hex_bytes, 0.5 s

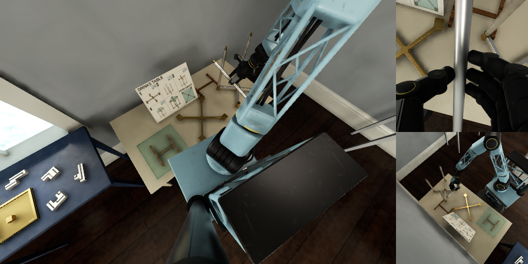R 235 670 683, -33 90 27, 63 0 78, 15, tips 0 -23 174, 30 16 178, 0 16 177, -30 16 177. Base. Camera 1615, 0 91 41, 100 0 0

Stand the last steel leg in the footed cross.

7898F45B8924BAC653FEF800800800800800800800800800800800800800800800
